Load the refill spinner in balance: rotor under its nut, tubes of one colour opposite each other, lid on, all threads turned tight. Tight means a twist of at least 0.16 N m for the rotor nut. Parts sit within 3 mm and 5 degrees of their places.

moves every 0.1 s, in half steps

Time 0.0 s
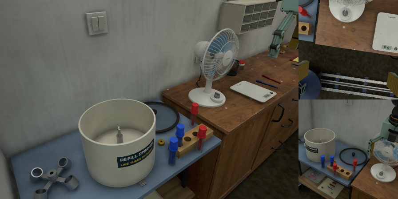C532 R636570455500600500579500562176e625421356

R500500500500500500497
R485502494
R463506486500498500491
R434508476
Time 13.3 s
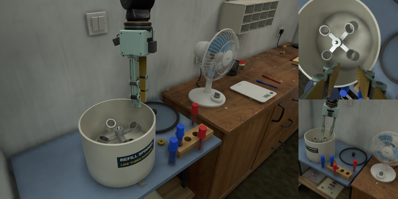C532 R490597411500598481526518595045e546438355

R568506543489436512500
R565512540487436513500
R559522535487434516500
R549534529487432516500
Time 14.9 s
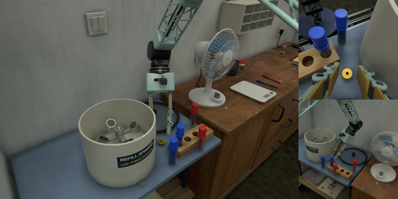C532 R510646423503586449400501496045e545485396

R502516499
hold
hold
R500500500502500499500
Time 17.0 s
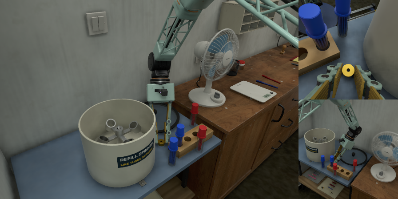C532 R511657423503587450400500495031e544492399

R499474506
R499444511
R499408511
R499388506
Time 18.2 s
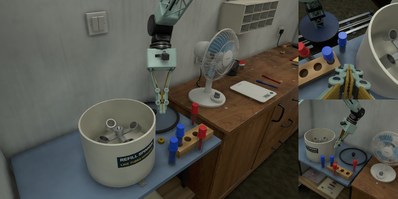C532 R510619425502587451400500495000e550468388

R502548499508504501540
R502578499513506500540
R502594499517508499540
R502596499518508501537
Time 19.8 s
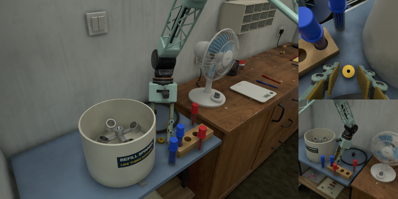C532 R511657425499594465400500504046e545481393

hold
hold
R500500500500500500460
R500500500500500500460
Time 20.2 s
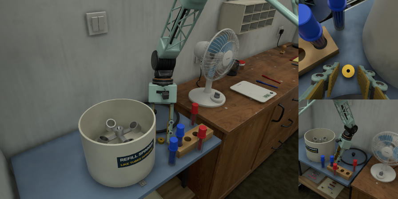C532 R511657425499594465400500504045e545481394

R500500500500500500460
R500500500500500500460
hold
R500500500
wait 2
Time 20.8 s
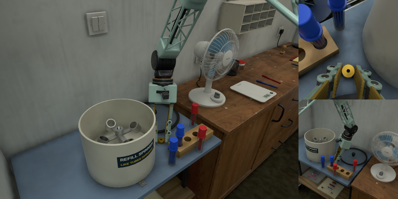C532 R511657425499594466400500504031e545481394

R499474506
R499444511
R499406511
R499384508
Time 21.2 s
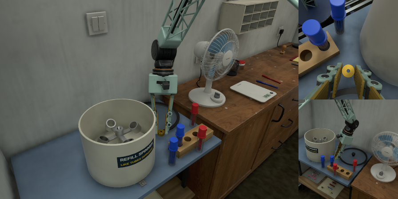C532 R511644426498594466400499504031e548474391

R501370502
R500368500
R499368498
R496368498496498498500
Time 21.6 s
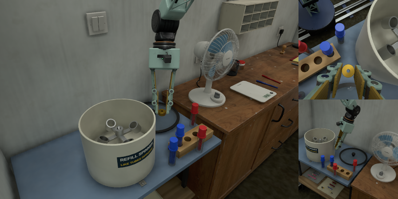C532 R511619427498594467400499504031e553457380

R480376488497492500500
R457390473499486498500
R425430452497476497500
R400470437497466497500
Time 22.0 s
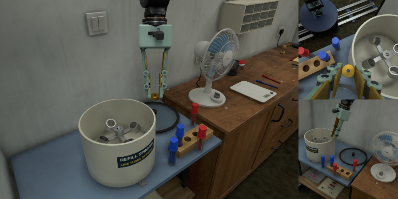C532 R500596420502595468400500491031e552446368

R384496429499462498500
R383502428499462498500
R384504429498462501500
R392516433497464503500
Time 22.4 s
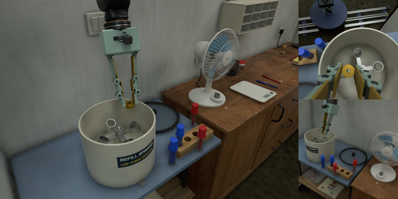C532 R479596407513594470406502466031e533450359

R424542451497470503500
R460568473497476503500
R485570491
R497550500498496504500
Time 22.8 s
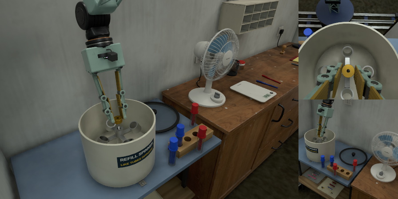C532 R468609399519594470414501450031e521459358

R501522502
hold
hold
R501500502
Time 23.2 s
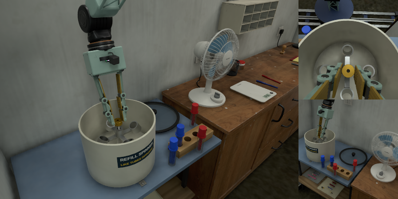C532 R468611399517594471414500449031e521460358

hold
hold
R500502500
R502506499
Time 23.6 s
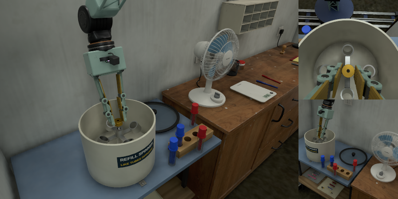C532 R468611399517594471414500449031e521460359

R500510497
R500510497
R500510500
R501508502
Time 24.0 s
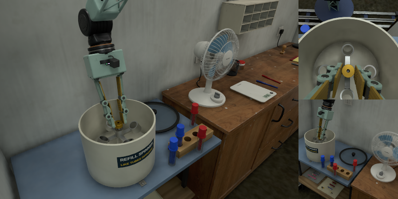C532 R468613399517594470414500449031e520461359

R500510500
R500510500
R500510500
R500500500500500500500
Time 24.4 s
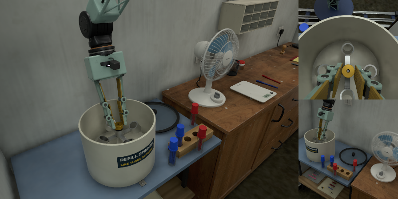C532 R468615399517594470414500450031e520462360

hold
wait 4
R500500500500500500510
R500500500500500500509
hold
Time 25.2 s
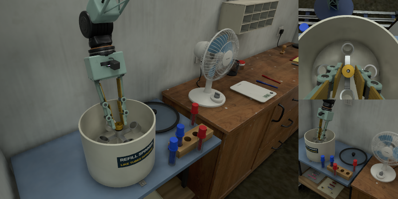C532 R468615399517594470414500450031e520462360

hold
hold
R502500499505498503500
R503500497511496507500
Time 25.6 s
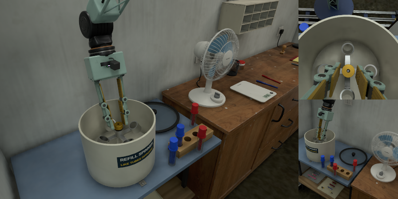C532 R468615399516594472414500449040e520461359

R503500495520494512500
R502502496528492519500
R502500493531490519500
R503498495528490516500
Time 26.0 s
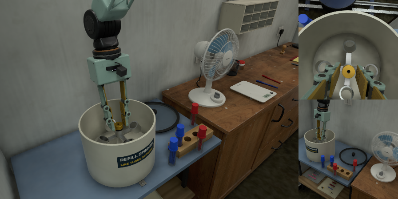C532 R469615398507599488417499444040e525449351

R502500496521492514500
R502498496515494509500
R502498499508498504500
hold
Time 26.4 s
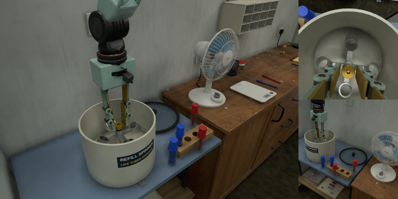C532 R469615397500600500419500441040e528443345

R500500500500500500500
R499500498500500500460
hold
hold
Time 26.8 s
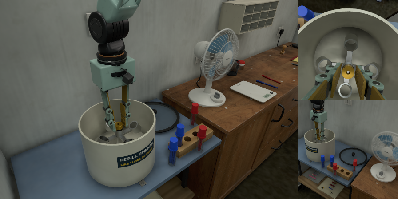C532 R469616397500600500419500441031e528443345

hold
hold
hold
R501500502500530500500
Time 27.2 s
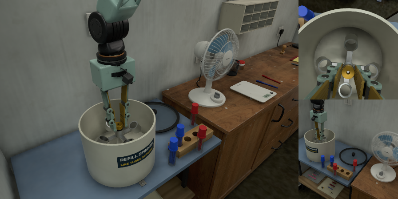C532 R469616397500600500418500443030e528443345

R501500502500564500500
R501500502500580500500
R501500502500580500500
R501500502500580500500
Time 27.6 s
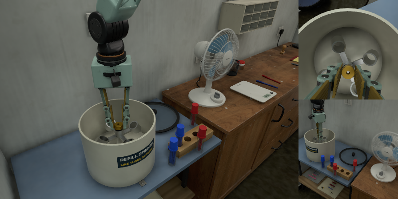C532 R469616397500600500400500496030e528443345

R501500502500582500500
R501500502500584500500
R503500500500584500500
R504500502500584500500
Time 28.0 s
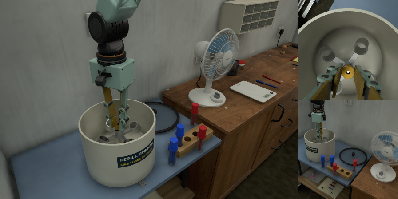C532 R468616397500600500416500554030e528443345

R504500502500584500500
R506500501499586498500
R506500501500586497500
R506500501500586497500
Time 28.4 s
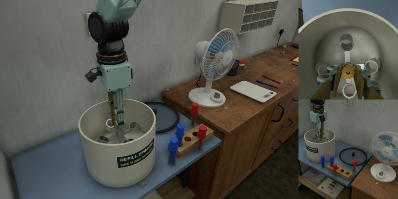C532 R468616398500600500463500593030e528443345

R506500501499586498500
R506500498500586500500
R506500498499586498500
R506500498499584498500
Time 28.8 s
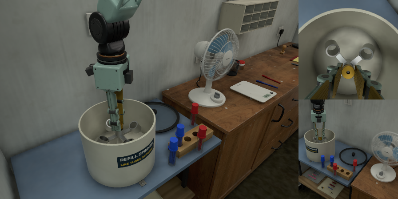C532 R468616398499600500525500597030e528443345

R506500498497584497500
R506500498499586498500
R506500498499586498500
R506500495499586498500
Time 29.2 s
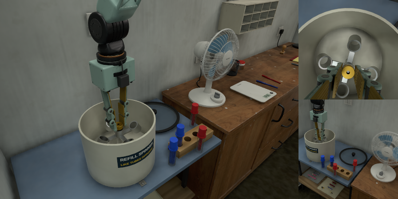C532 R468616398499600501577500564030e528443345

R505500496497586500500
R505500496497584500500
R505500496497584500500
R503500495497584500500
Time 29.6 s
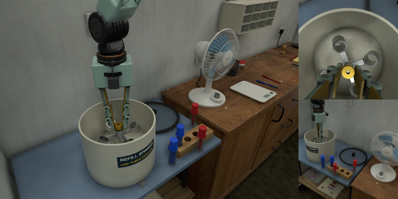C532 R469616398500600501600500507030e528443345

R503500495497582500500
R503500495498582501500
R503500495498582501500
R502500496498582501500
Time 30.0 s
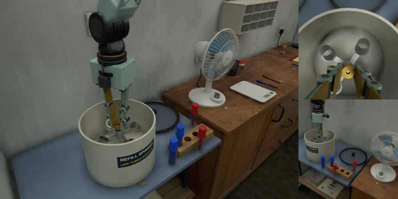C532 R469616398500600501586501449030e528443345

R501500494497582500500
R501500494497582500500
R501500494498582501500
R500500497498582501500
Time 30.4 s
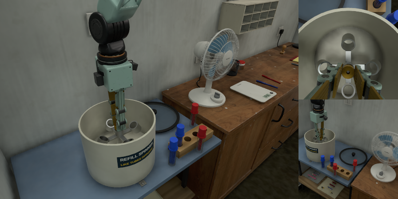C532 R469616398500600501543501410030e528443345

R500500497498582501500
R500500497500582500500
R497500497498582501500
R499500498498582501500
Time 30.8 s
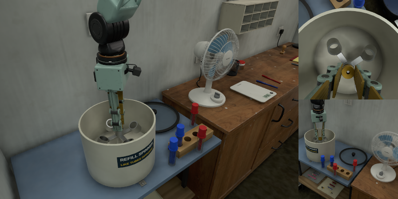C532 R469616398500600500483500401030e528443345

R499500498500580500500
R499500498500560500510
R499500498498530501500
hold
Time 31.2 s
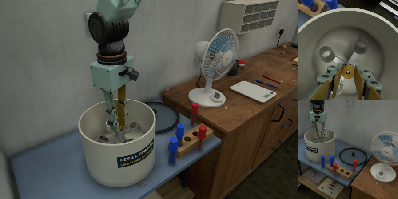C532 R469616398500600500450500413030e528443345

hold
hold
hold
hold
hold
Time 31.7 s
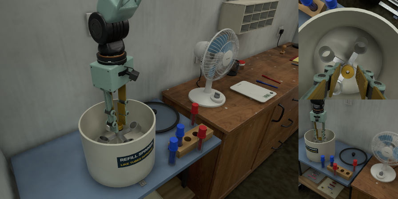C532 R469616397500600500450500413041e528443345

R500500500500482500500
R500500500500452500500
R500500500500430500500
R500500500500420500500
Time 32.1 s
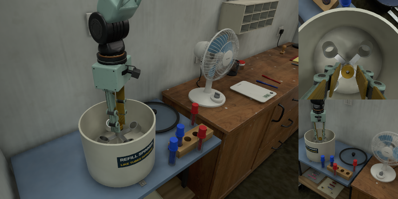C532 R469616398500600500478500402041e528443345

R500500500500416500500
R500500500500416500500
R500500500500416500500
R500500500500416500500
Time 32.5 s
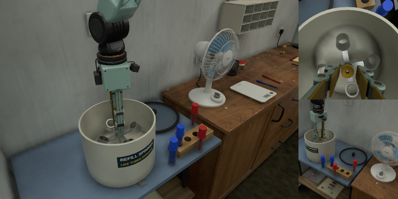C532 R469616398500600500539500408041e528443345

R500500500500416500500
R500500500500416500500
R500500500500416500500
R500500500500416500500
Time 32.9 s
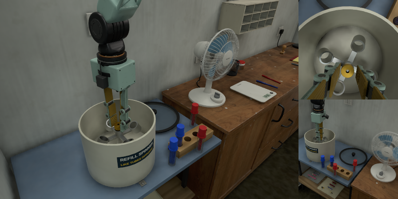C532 R469616397500600500585500448041e528443345

R501500502500416500500
R501500502500416500500
R500500500500418500500
R499500498500416500500
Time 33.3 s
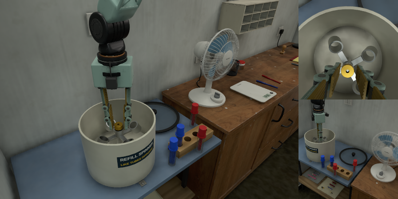C532 R469616398500600500600500500041e528443345

R500500500500416500500
R500500500500416500500
R500500500500416500500
R500500500500416500500
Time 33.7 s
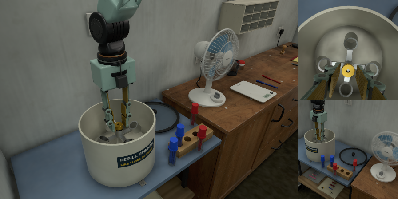C532 R469616398500600500577500564041e528443345

R500500500500416500500
R500500500500418500500
R500500500500416500500
R500500500500416500500
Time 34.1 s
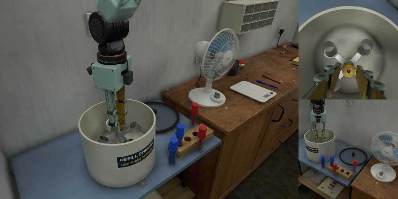C532 R469616398500600500525500597041e528443345

R500500500500416500500
R500500500500416500500
R500500500500416500500
R500500500500416500500
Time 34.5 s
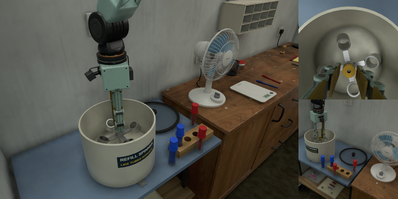C532 R469616398500600500464501593041e528443345

R500500500501418502500
R500500500501418502500
R500500500500416500500
R500500500500418500500
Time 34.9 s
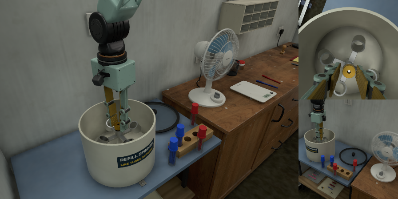C532 R469616398500600500421500561041e528443345

R500500500500426500500
R500500500500452500500
hold
hold
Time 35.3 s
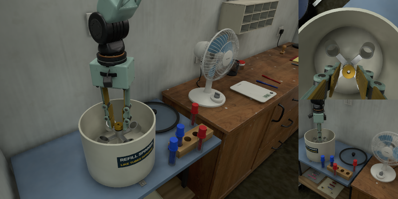C532 R469616398500600500402500521041e528443345

R500500500500502500460
R500500500
hold
hold
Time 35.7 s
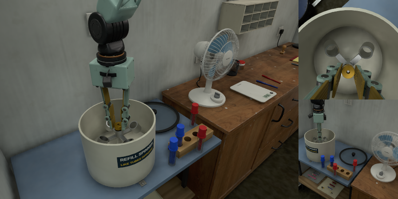C532 R469616398500600500402500522031e528443345

hold
hold
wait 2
R503500500500530500500
R503500500500562500500
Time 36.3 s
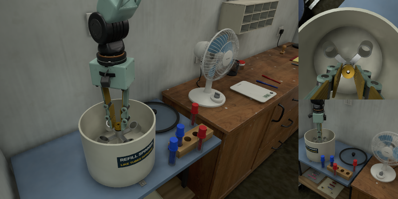C532 R469616398500600500404500529031e528443345

R503500500500580500500
R503500500500584500500
R504500499500586500500
R504500499500586500500
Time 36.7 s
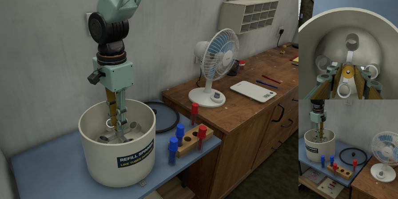C532 R468616398499600500444500583031e528443345

R504500499499586498500
R504500499499586498500
R504500499499584498500
R504500499499584498500
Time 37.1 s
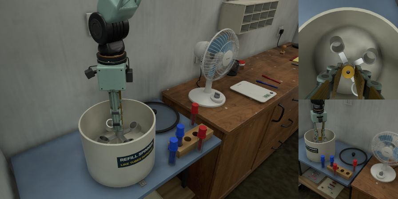C532 R468616398499600500495500600031e528443345

R504500499499586498500
R503500497499586498500
R505500496499586498500
R505500496499584498500
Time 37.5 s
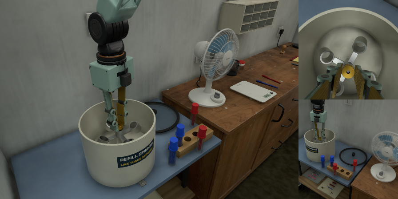C532 R468616398500600500560500580031e528443345

R505500496500584500500
R505500496499586498500
R505500496497586500500
R503500497497584500500
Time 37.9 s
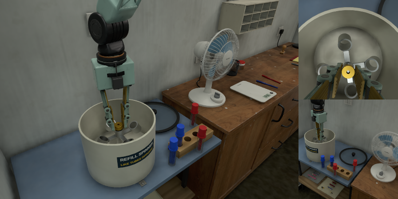C532 R469616398500600500595500530031e528443345

R503500497498584501500
R503500497500586500500
R503500497497586500500
R502500496497586500500
